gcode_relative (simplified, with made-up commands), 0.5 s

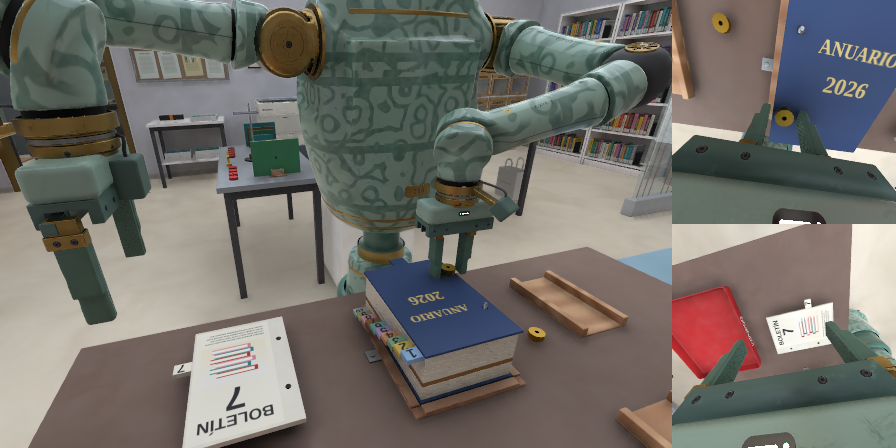R 363 -500 230, -1 0 -100, -100 9 1, 110. L 324 -52 105, 1 0 -100, -14 -99 0, 38. Base. Camera 713 -401 403, -86 33 -40, 37 93 -3

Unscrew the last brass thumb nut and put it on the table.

T2 G91 G1 X-0.1 Y0.2 Z0.2 A0.6 B0.5 C-58.5 S37.6
